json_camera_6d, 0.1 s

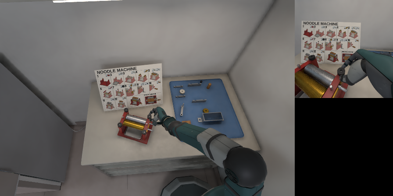R 17 111 962, -62 33 72, 17 -83 53, 9, tips 6 33 123, 15 67 126, 7 45 63. Base. Camera 1012, 0 -53 -85
{"arm": {"position": [0.017, 0.111, 0.962], "rotation": [-0.767, -0.448, -0.459, 0.171, -0.833, 0.526], "gripper": 0.009, "thumb": [0.006, 0.033, 0.123], "index": [0.015, 0.067, 0.126], "middle": [0.007, 0.045, 0.063]}, "base": [0.000, 0.000, 0.000]}

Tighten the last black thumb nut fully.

{"arm": {"position": [0.019, 0.105, 0.955], "rotation": [-0.767, -0.446, -0.461, 0.169, -0.834, 0.525], "gripper": 0.020, "thumb": [0.009, 0.021, 0.124], "index": [0.015, 0.075, 0.126], "middle": [0.007, 0.044, 0.066]}, "base": [0.000, 0.000, 0.000]}
